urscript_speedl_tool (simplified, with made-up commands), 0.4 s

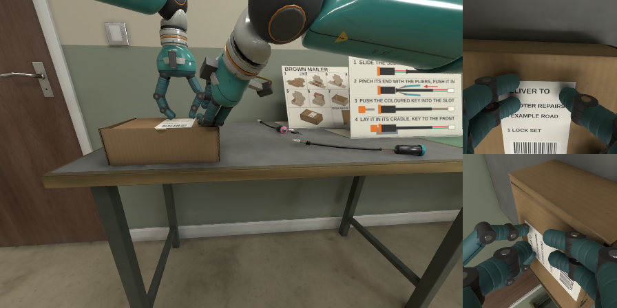R -56 33 375, -46 51 72, 5 83 -56, 12, tips 0 -16 146, 12 11 145, -12 15 146. L -130 47 443, 0 100 1, 100 0 8, 35, tips 0 26 146, 12 -26 146, -12 -25 146. Base. Head -4 20. Camera 944, 0 34 94, 100 0 0

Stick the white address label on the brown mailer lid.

right: speedl(in_tool([0.002, 0.006, 0.005, 0.00, 0.00, 0.00]), a=5)
right: rq_move(218)
right: set_thumb([0.000, 0.000, 0.000])
right: set_index([0.000, 0.018, 0.004])
right: set_middle([0.000, 0.000, 0.000])
left: speedl(in_tool([-0.021, 0.002, 0.002, 0.00, 0.00, 0.00]), a=5)
left: rq_move(183)
left: set_thumb([0.000, 0.000, 0.000])
left: set_index([0.000, 0.004, 0.001])
left: set_middle([0.000, 0.000, 0.000])
set_base([0.000, 0.000, 0.000])
set_head([0.00, 0.00])
